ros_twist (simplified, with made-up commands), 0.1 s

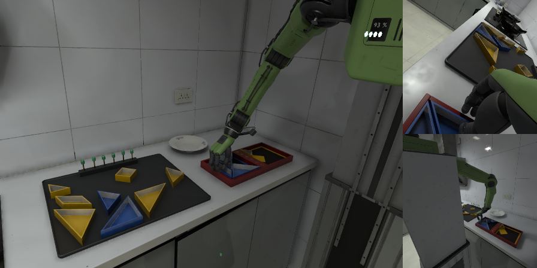R 82 -483 49, -5 2 -100, 100 3 -5, 16, tips 15 33 125, 24 61 125, 6 66 126, -10 40 66. Base. Camera 674 220 550, -53 -77 -36, -83 55 6

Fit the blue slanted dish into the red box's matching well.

twist: {linear: {x: 0.010, y: -0.008, z: 0.084}, angular: {x: 0.13, y: 0.30, z: 0.00}}
gripper: {position: 0.015}
thumb: {thumb_x: 0.000, thumb_y: 0.000, thumb_z: 0.000}
index: {index_x: 0.000, index_y: 0.000, index_z: 0.000}
middle: {middle_x: 0.000, middle_y: -0.037, middle_z: -0.001}
ring: {ring_x: 0.000, ring_y: 0.000, ring_z: 0.000}
cmd_vel: {linear: {x: 0.000, y: 0.000}, angular: {z: 0.00}}
